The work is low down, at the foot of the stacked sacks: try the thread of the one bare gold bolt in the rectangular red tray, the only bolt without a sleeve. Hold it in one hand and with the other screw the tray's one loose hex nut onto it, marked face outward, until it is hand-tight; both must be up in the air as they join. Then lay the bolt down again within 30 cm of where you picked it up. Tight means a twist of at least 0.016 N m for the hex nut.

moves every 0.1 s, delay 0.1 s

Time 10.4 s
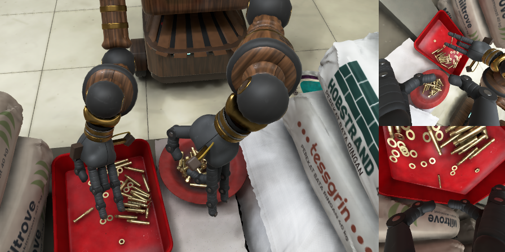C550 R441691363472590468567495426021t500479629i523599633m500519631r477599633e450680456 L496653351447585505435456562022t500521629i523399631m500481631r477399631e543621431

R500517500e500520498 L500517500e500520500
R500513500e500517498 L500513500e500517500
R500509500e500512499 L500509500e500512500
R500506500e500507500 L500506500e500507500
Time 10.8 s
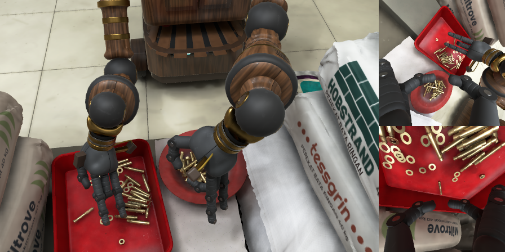C550 R441697363472590468567495426021t500479629i523599633m500519631r477599633e450688455 L496659351447584505435456562022t500521629i523399631m500481631r477399631e543628430

hold
hold
hold
hold
hold
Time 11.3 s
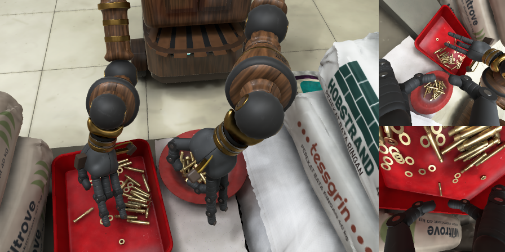C550 R441698363472590468567495426021t500479629i523599633m500519631r477599633e450689455 L496660351447585505435456562022t500521629i523399631m500481631r477399631e543628430

R498506499
R496513497
R494520495500499500500
R494524494
R494525494500499499500
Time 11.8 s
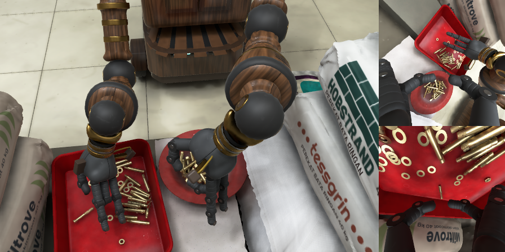C550 R439704361472590468567495426021t500479629i523599633m500519631r477599633e447690457 L496660351447585505435456562022t500521629i523399631m500481631r477399631e543628430

R494522495
R496516497500499500500
R498510498
R500506499
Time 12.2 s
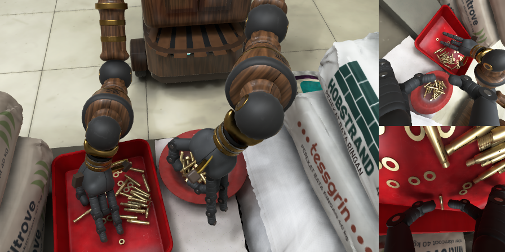C550 R437713359472591468568495427022t500479629i523599633m500519631r477599633e445690458 L496660351447585505435456562022t500521629i523399631m500481631r477399631e543628430

R500504500i500502498
Ri500503498
Ri500503497
Ri500503497
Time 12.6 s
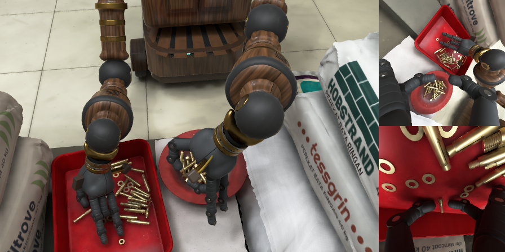C550 R437714359473590467568494427022t500479629i523600631m500519631r477599633e445691458 L496660351447585505435456562022t500521629i523399631m500481631r477399631e543628430

Ri500503497
Rt500504500m500496500
Rt500505500i500501500m500495500
Rm500495500
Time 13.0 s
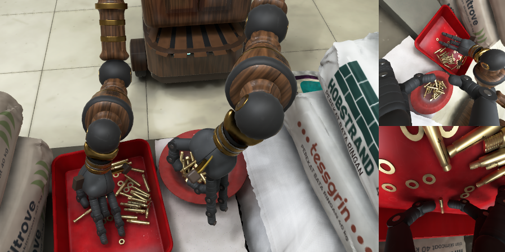C550 R437714359473590467568494427017t500481628i523604628m500516631r477599633e445691458 L496660351447585505435456562022t500521629i523399631m500481631r477399631e543628430

Rt500504501i500499501m500495500
Rm500495500
Rt500503501m500495500
Rt500504500m500495500
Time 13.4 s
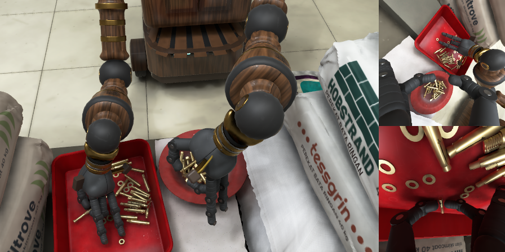C550 R437714359473590467568494427007t500485629i523602629m500510631r477599633e445691458 L496660351447585505435456562022t500521629i523399631m500481631r477399631e543628430

Rt500504500m500495500
Rt500504500m500495500
Rt500502500m500499500
Rt500501499i500499500m500497498r500503497
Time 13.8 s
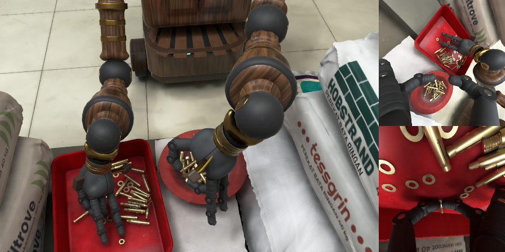C550 R437714359473590467568494427001t500488629i523602630m500507632r477599633e445691458 L496660351447585505435456562022t500521629i523399631m500481631r477399631e543628430

Rt500502498i500496503m500494496r500499500
Ri500494505r500497502
Rt500503498i500493506r500496503
R499502500i500493506
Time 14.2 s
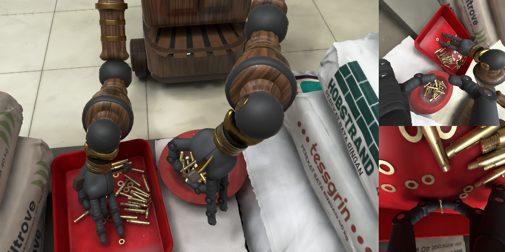C550 R437714359473591467568493427001t500488629i523599632m500507631r477592638e445691458 L496660351447585505435456562022t500521629i523399631m500481631r477399631e543628430

Rr500499500
Ri500493506
R500500500500500500500t500504498m500493496
R499500501t500505497i500491506m500492495r500502498
R498500501501501502500r500502498
